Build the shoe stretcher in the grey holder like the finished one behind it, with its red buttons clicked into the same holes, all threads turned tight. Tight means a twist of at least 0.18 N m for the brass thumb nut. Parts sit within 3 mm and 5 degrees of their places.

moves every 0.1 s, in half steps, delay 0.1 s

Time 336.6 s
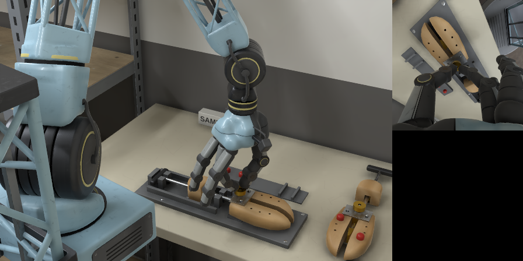C529 R524674504499600499410499457002t500487676i530595676m500512678r470595676e460509501

R501496498502398501500t500496500i500522486m500503500r500523487
R501494498502388501500t500494500i500517489m500505500r500520487
R504496498502388501500t500494500i500514489m500505500r500514490
R503500499500390500500i500510492r500505495
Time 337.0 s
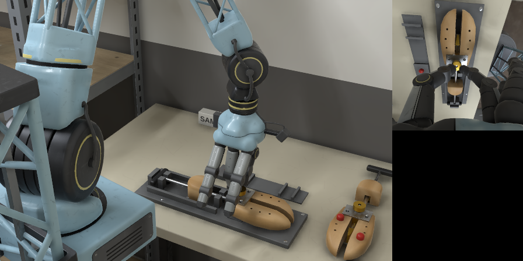C529 R524673504500600500459500409008t500483676i530616664m500515678r470618663e465506493

R502500501499390502500t500499500m500501500r500505496
R500500500499390502500r500504496
R502500501501392503500
R503500499501394503500
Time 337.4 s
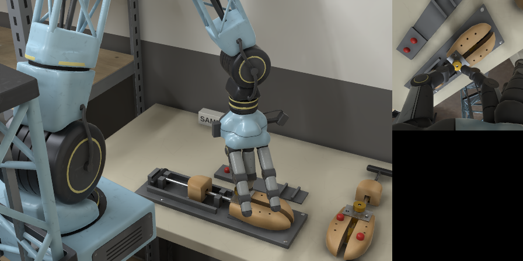C529 R524673504500600499525499403013t500481676i530624657m500517678r470623658e469505487

R503500499501396503500
R500500500501396503500
R499500502501396503500
R501500503502396501500
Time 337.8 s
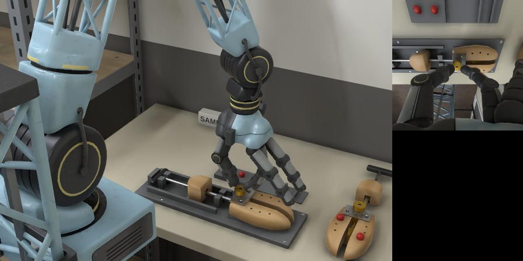C529 R525673504500600499589500454012t500481676i530624657m500517678r470625657e474504481

R501500503502396501500
R500500500501396503500
R499500502501394503500
R499500502501394503500
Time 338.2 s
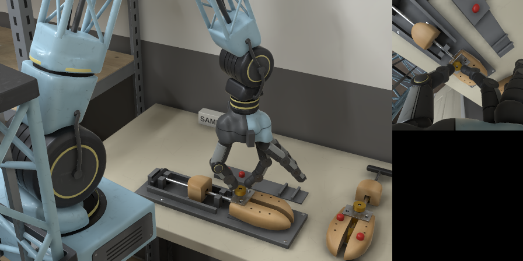C529 R525673504500600499597500525012t500481676i530624657m500517678r470625656e478504476

R499498502502396501500
R499498502502396501500
R497500501501396503500
R497500501501396503500
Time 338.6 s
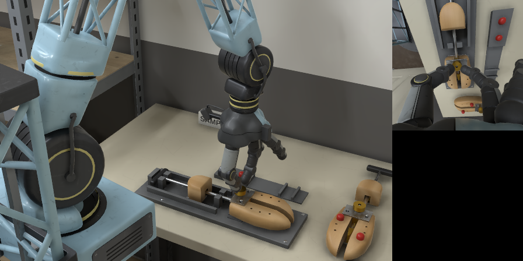C529 R525673505500600500554500584012t500481676i530624657m500517678r470625656e481503471

R500500500501396503500
R498500499502396501500
R498500499502396501500
R498500499502394501500
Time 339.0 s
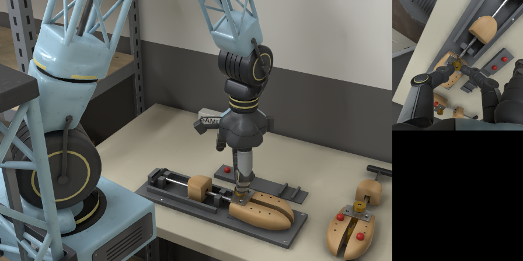C529 R524673505500600500484500599012t500481676i530624657m500517678r470625656e484504467

R498500499500394500500
R498502499500396500500
R498502499501396503500
R499502497501394503500
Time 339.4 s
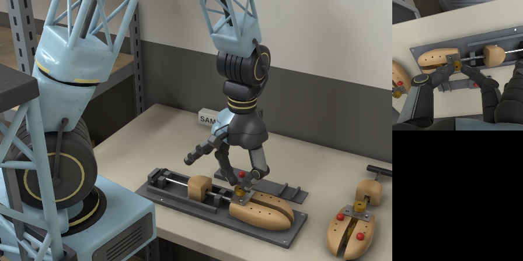C529 R524673505500600499421501562012t500481676i530624657m500517678r470625656e488504462

R501504498502392501500
R500504500500408500500
R500502500500446500500
hold
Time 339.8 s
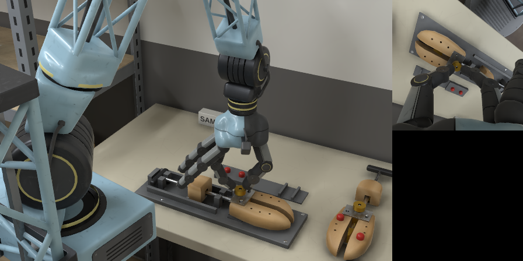C529 R524674504500600499400500498012t500481676i530624657m500517678r470625656e493505456

hold
hold
hold
R500500500500504500500t500504500m500496500
hold
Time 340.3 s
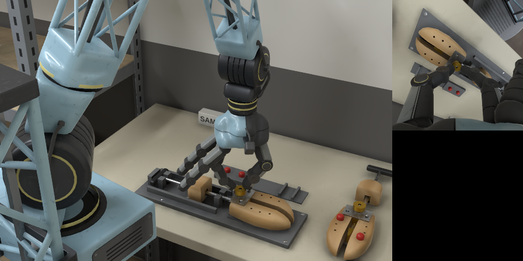C529 R524674504500600499400500495012t500481676i530624657m500517678r470625656e493506456

R500500500500504500500t500504500m500495500
R500500500500506500500t500505500m500495500
R500500500500510500500m500495500
R500500500500520500500t500505500m500500499
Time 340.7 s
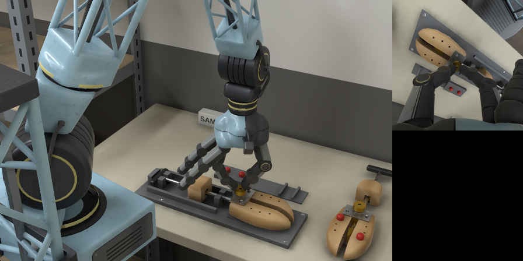C529 R524674504500600499400500499004t500485676i530624657m500512678r470625656e493505456

R500502500500536500500t500501500m500499499
R502502501500564500500t500506497i500498502m500489495r500497503
R499502502500590500500t500512494i500493506m500479491r500495505
R499502502498604499500t500516492m500472487r500493506
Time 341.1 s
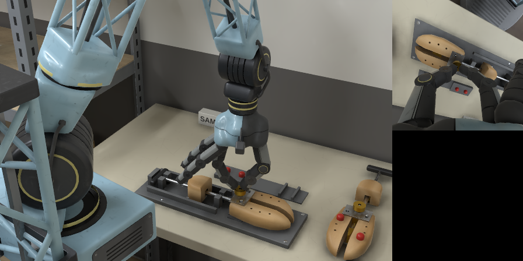C529 R524674504500600500403500524003t500487676i530624657m500513678r470624657e491505458

R501502503498608499500i500492506r500492506
R502502501498608499500i500492506r500492506
R503502499499608497500i500492506r500492506
R501502498499608497500i500492505r500492505
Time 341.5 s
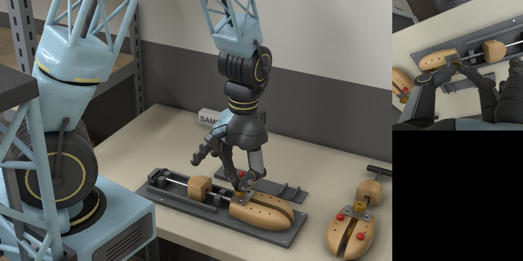C529 R524674505500600499444500583002t500486676i530615665m500511678r470616664e487504464

R501502498498606499500i500492505r500492505
R501502498498606499500i500492505r500492505
R501502498498606499500i500492505r500492505
R501502498498608499500i500493504r500492505
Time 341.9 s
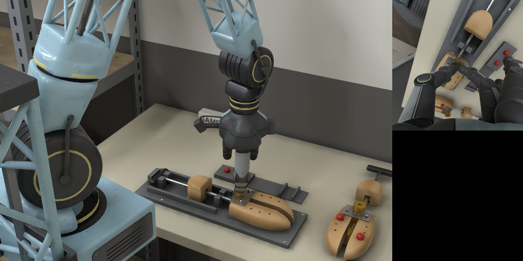C529 R525674505500600500516500599002t500486676i530605671m500511678r470606670e484504469

R499502497498608499500
R499502497498608499500
R499502497498606499500
R499502497498606499500i500498501
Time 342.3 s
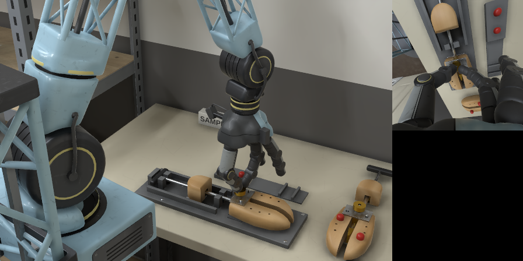C529 R525674505500600500579500561002t500486676i530599675m500511678r470599675e480504474

R499502497498606499500
R498502499498608499500
R498502499498608499500
R498502499499606497500
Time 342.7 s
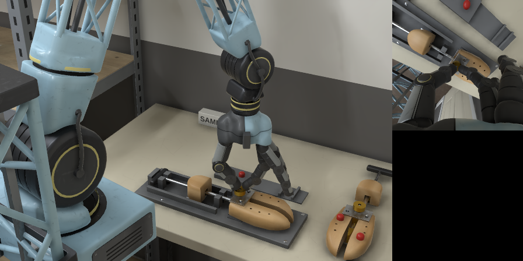C529 R525674504500600500600500500002t500486676i530598675m500511678r470598675e476504479

R498502499499606497500
R498502499499606497500
R497502501500608500500
R497502501500608500500
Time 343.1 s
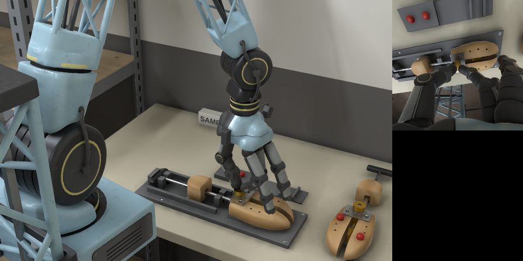C529 R525674504500600499566500425002t500486676i530597676m500511679r470598675e472505484

R497502501498608499500e482506529
R497502501499608497500
R499502502499610497500
R499502502499610497500
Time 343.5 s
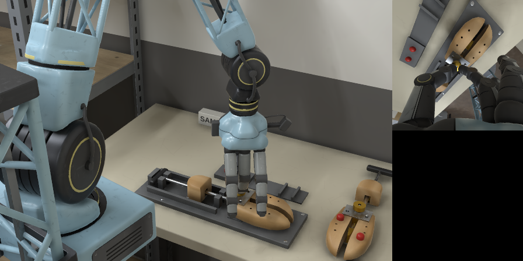C529 R524674503500600499497499400002t500486676i530597676m500511679r470598675e468506490

R499502502498612499500
R499502502501612498500
R501502503501612498500
R501502503501588498500
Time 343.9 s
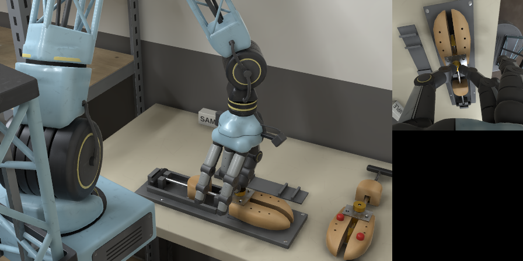C529 R524674504500600499427499432002t500486676i530597676m500511679r470598675e462508498

R501502503498546499500
R502500501498514499500
hold
hold
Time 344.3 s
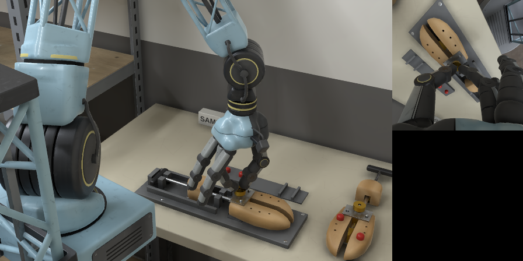C529 R524674504499600499406499466002t500486676i530597676m500511679r470598675e459510503

R503502499501474498500m500474486
R501500498500448500500t500512494i500506496m500481490r500507496
R501498498502418501500t500502498i500519488m500494496r500514491
R503496499502398501500t500496500i500521487m500504499r500523484
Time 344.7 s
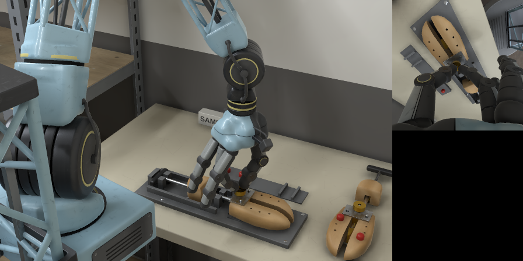C529 R524674504500600499410499457002t500486676i530597676m500511679r470598675e460509501

R504494498502388501500t500495500i500519487m500505500r500519486
R504496498500388500500t500494500i500512490m500506500r500514489
R501500498499388502500t500497500m500503500
R500500500499390502500i500505496m500501500
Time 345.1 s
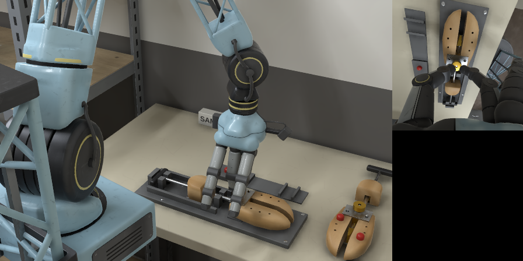C529 R524674503500600500468500405010t500482676i530621661m500516678r470622659e465506492

R502500501501390503500i500503497
R503500499501392503500i500505496
R503500499501394503500i500502498
R502500501502396501500
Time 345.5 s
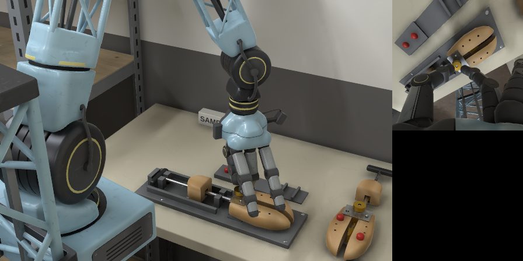C529 R525674504500600499543499410012t500481676i530623658m500517678r470625657e471505486

R501500503502396501500
R500500500501396503500
R500500500501396503500
R501500503501396503500
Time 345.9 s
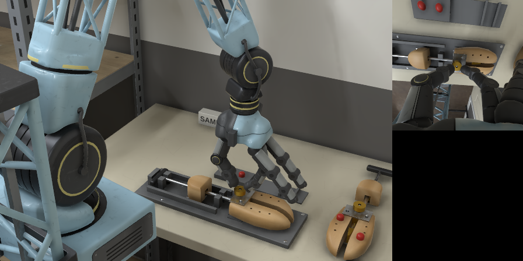C529 R525674504500600499589499454012t500481676i530625657m500517678r470625657e475504480

R501498503502396501500
R499498502502394501500
R498500499501394503500
R499500502499396502500
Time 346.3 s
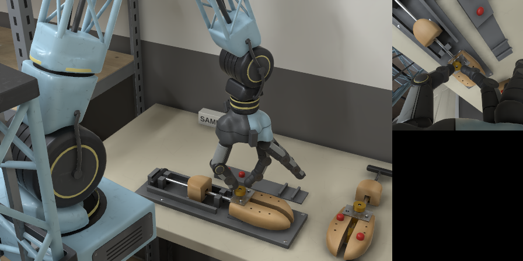C529 R525673504500600500594500534012t500481676i530625657m500517678r470625657e478504475

R499500502501396503500
R497500501502396501500
R498500499502396501500
R499500502502396501500
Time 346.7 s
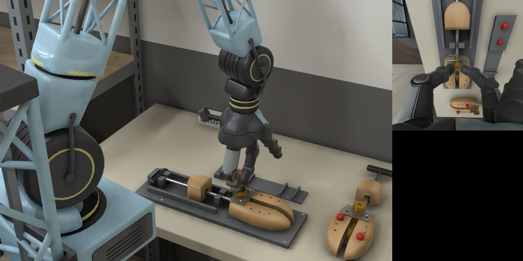C529 R525673505500600499546501589012t500481676i530625657m500517678r470625657e482503471

R499500502501394503500
R498500499501394503500
R498500499499396502500
R498500499500396500500
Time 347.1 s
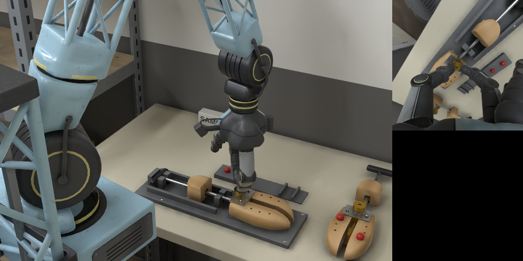C529 R524673505500600499474500597012t500481676i530625657m500517678r470625657e485504466

R498502499502396501500
R499502497502396501500
R499502497501394503500
R500504500501392503500
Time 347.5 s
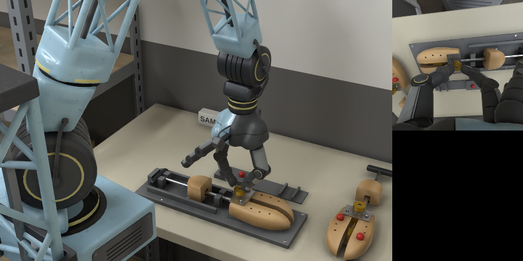C529 R524674504500600499416500554012t500481676i530625657m500517678r470625657e489504461

R501504498502406501500
R501502498500446500500
R498500499500482500500
hold
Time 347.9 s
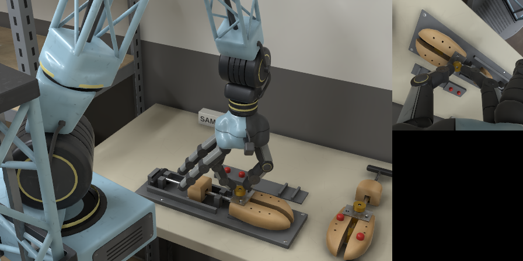C529 R524674504500600499400500496012t500481676i530625657m500517678r470625657e493506456

R500500500
hold
R500500500500502500500t500504500m500496500
hold
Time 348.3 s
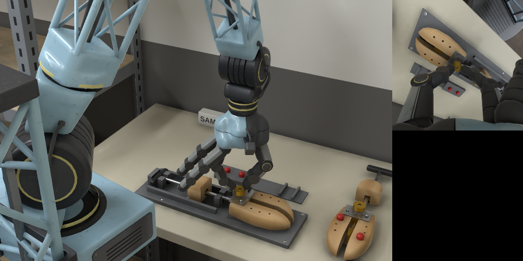C529 R524674504500600499400500495012t500481676i530625657m500517678r470625657e493506456

R500500500500504500500t500504500m500495500
R500500500500504500500t500504500m500495500
R500500500500506500500t500505500m500495500
R500500500500508500500m500499500
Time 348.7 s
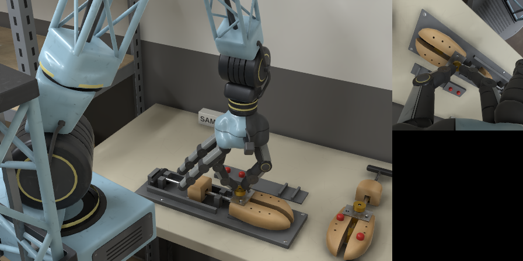C529 R524674504500600499400500497005t500485676i530625657m500513678r470625657e493506456

R500500500500518500500t500505500
R500502500500532500500t500504498i500499501m500491496r500499501
R499502502498558499500t500510495i500493506m500482492r500494505
R499502502498586499500t500516492m500473486r500493506
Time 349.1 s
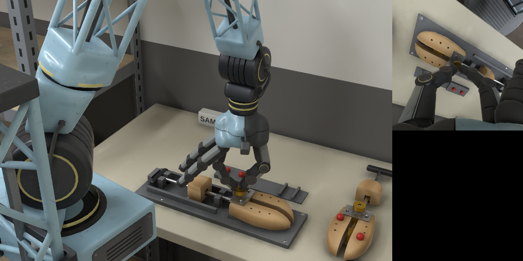C529 R524674504500600500400500510002t500487676i530625657m500513679r470625657e492505457

R501502503499604497500i500492506m500472486r500492506
R502502501501608498500t500517492i500492506r500492506
R502502501501608498500i500492506r500492506
R503502499498608499500i500492505r500492505
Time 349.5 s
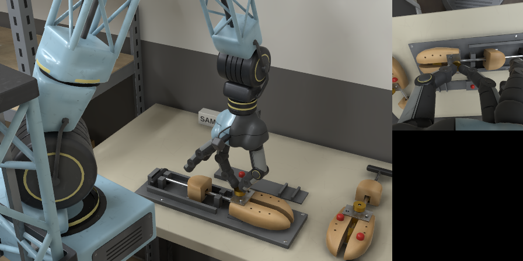C529 R524674505500600500427500569002t500487676i530616664m500512678r470616664e488504462

R503502499498608499500i500492505r500492505
R503502499498606499500i500492505r500492505
R503502499499606497500i500492505r500492505
R501502498499606497500i500492505r500492505
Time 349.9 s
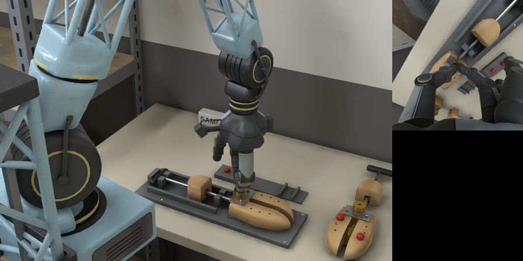C529 R524674505499600500494500600002t500487676i530606670m500512678r470606670e485504468

R501502498498608499500i500494503r500492504
R501502498498608499500
R501502498498608499500
R499502497498606499500i500497501r500497501
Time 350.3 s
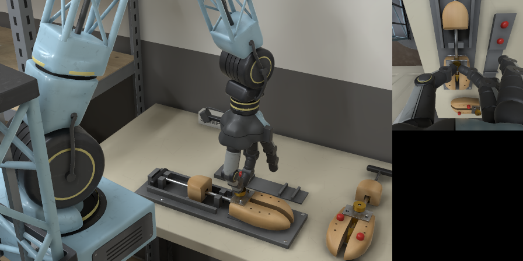C529 R525674505500600500564500577002t500487676i530598675m500512678r470597675e481504473

R499502497498606499500
R499502497498606499500
R499502497498608499500
R499502497498608499500
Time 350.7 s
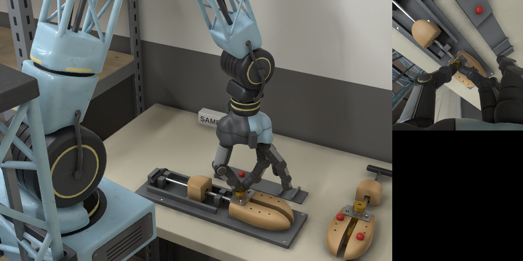C529 R525674504500600500599500513002t500487676i530595676m500512678r470594676e478504478

R497502498498606499500
R497502498499606497500
R497502498498608499500
R497502498498608499500
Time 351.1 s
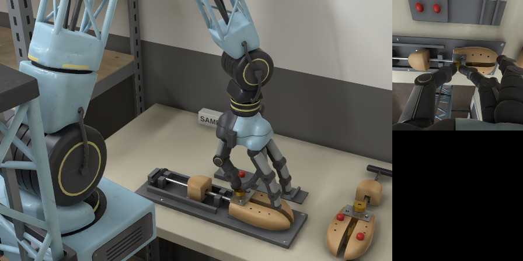C529 R525674504500600500587500450002t500487676i530595676m500512679r470594676e474504483

R498502499498608499500
R497502501498610499500
R497502501498612499500
R499502502498614499500
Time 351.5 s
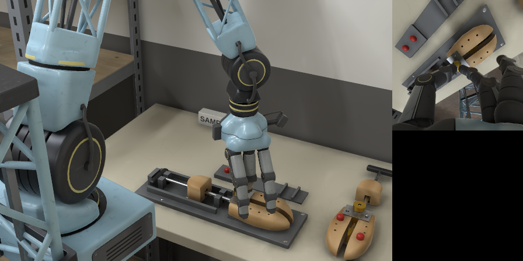C529 R524674503500600500520500402002t500487676i530595676m500512679r470594676e469506489

R496502502499614497500
R498502503499614497500
R498502503499598497500
R500502504500570500500
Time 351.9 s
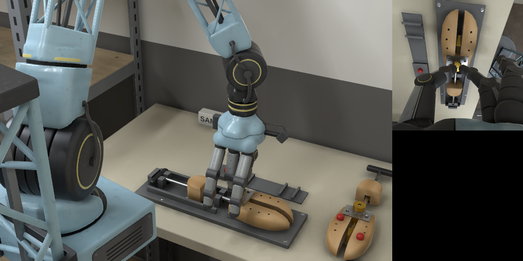C529 R524674503500600500453500412003t500487676i530595676m500513679r470594676e463508497

R499502502500548500500
R501502503500538500500
R500500500500488500500
hold
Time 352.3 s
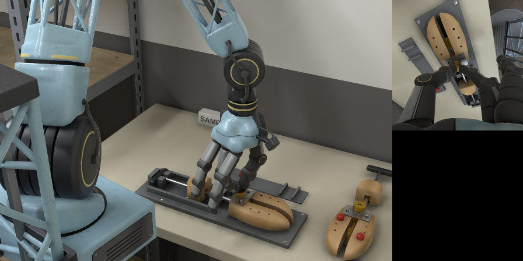C529 R524674503500600499416499445003t500487676i530595676m500513679r470594676e459510502

hold
R500500500500498500500
hold
R500500500500514500500
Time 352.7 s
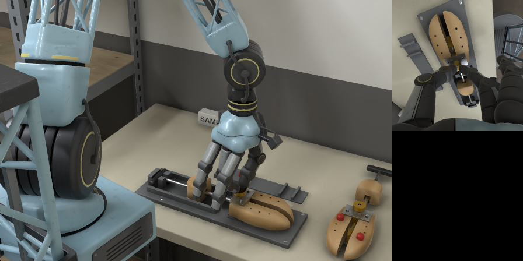C529 R524674503500600499423499436003t500487676i530595676m500513679r470594676e460509501

R499500502501548498500
R499500502501560498500
R499500502500540500500
hold
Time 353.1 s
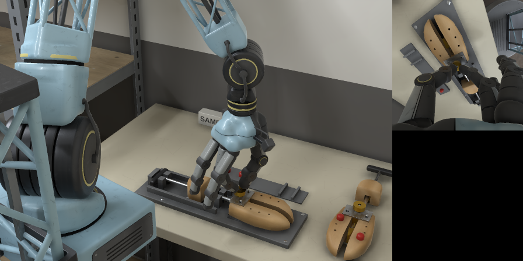C529 R524674504500600500410500457003t500486676i530595676m500513679r470594676e458510504

hold
R500500500500516500500
R500500500500530500500
R500500500500524500500
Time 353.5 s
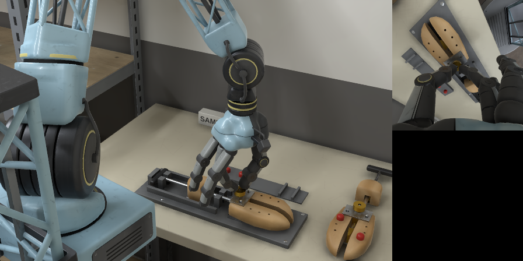C529 R524674504500600499406499465003t500487676i530595676m500513679r470594676e457511505

R500500500500510500500
hold
hold
R502500501500478500500t500515493i500502499m500475487r500503499
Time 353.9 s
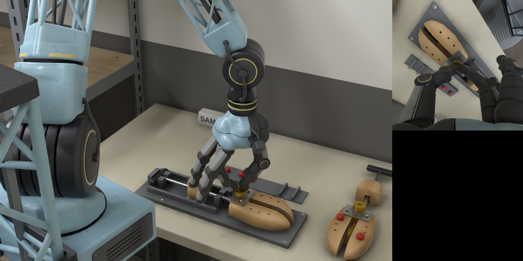C529 R524674504499600499403499476003t500487676i530595676m500512679r470594676e456512507

R502500501500452500500t500507496i500514493m500486493r500514493
R502498501500420500500t500498499i500523486m500499498r500519489
R503496499500400500500t500495500i500522486m500504499r500521487
R504496498500388500500t500494500i500516489m500504499r500518487
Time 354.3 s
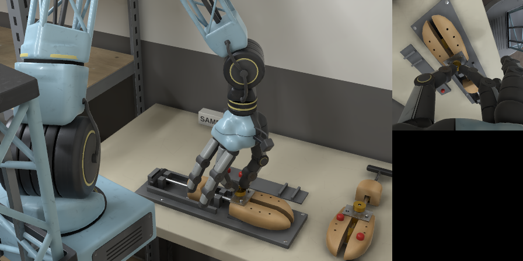C529 R524674504500600499415499448004t500486676i530607670m500513679r470606671e459510503

R504496498501386503500t500495500i500510492m500504499r500512491
R501500498501388503500t500498500m500502500r500507494
R503500499501390503500
R501500498500392500500
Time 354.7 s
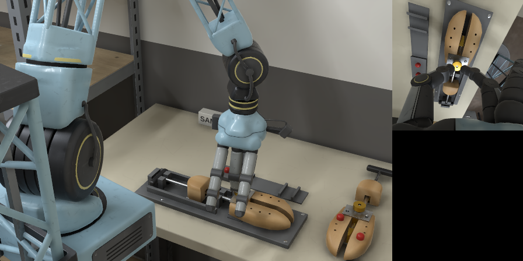C529 R524674504500600499477499403013t500481676i530623658m500517678r470624658e465507493

R502502501500394500500
R500504500501394503500
R503504502501394503500
R502502501501394503500
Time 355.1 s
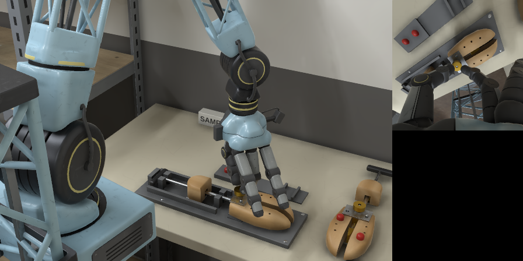C529 R525674504501600499541499409013t500481676i530623658m500517678r470625657e470505487

R500502500500422500500
R500502500500462500500
hold
hold
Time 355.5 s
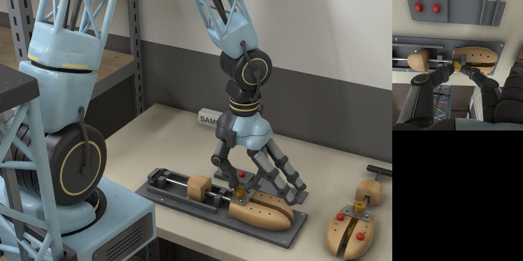C529 R525675504501600499587499452013t500481676i530623658m500517678r470625657e474505483

R498498499500504500500
Rt500504500m500496500
R498498499500504500500t500505500m500495500
R498500499500504500500t500505500m500495500
